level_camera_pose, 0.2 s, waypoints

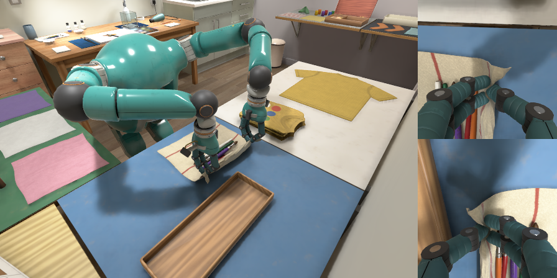R -12 524 500, 1 100 0, -71 0 70, 0, tips 0 -7 145, 12 4 146, -12 5 146. L 151 524 657, -1 100 0, 71 0 -70, 0, tips 0 8 145, 12 -4 146, -12 -4 146. Base. Camera 576, -1 63 78, 100 1 0
R497631375501600500429500570000t500500500i500500500m500500500 L538631414499600500571500430000t500500500i500500500m500500500 B500500500

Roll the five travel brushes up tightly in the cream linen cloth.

R496630376502600499429503570000t500520489i500484492m500483492 L537631415501600499571499430000t500478488i500516493m500516492
